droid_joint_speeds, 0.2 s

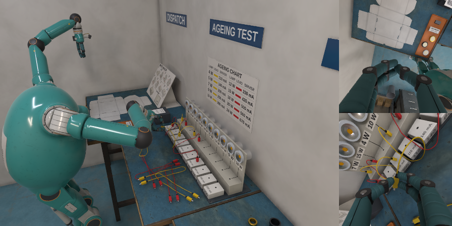R joints 72 51 -61 117 30 -89 -127, 561 -146 124, 70 -8 -71, -66 -44 -61, 6, tips 0 -11 144, 12 12 146, -12 12 147. L joints 22 131 7 75 -52 112 -91, 330 511 467, 0 0 -100, 0 -100 0, 0, tips 0 6 145, 12 -3 146, -12 -3 146. Torso joints 460. Base. Camera -40 -1202 824, 47 76 -45, 84 -54 -3

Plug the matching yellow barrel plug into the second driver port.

[0.24, -0.05, -0.58, -0.13, -0.78, 0.29, -0.70, 1.00, 0.000, 0.000, 0.000, 0.000, 0.000, 0.000, 0.000, 0.000, 0.000, 0.01, 0.00, 0.00, 0.00, 0.00, 0.00, 0.00, 1.00, 0.000, 0.000, 0.000, 0.000, 0.000, 0.000, 0.000, 0.000, 0.000, 0.000, 0.000, 0.000, 0.00]
